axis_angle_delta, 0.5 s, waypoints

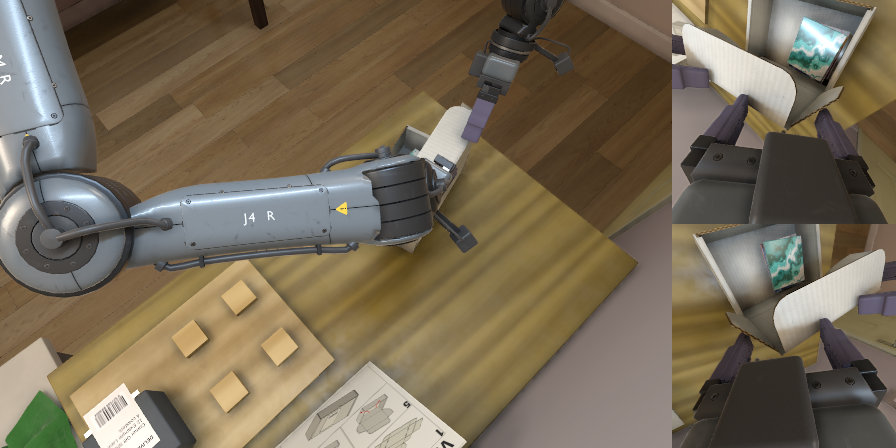R 465 -97 196, 5 51 -86, 9 85 51, 94. L 468 78 196, 5 -51 -86, -8 86 -51, 94. Base. Camera 525 -438 814, -25 33 -91, 84 53 -4

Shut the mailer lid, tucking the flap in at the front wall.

right position: -4.1 0.8 -2.6; rotation: 0.99 -0.12 -0.08 20.8; gripper: 9.4
left position: -4.1 -0.7 -2.7; rotation: -0.99 -0.09 0.06 20.4
base: 0.0 0.0 0.0
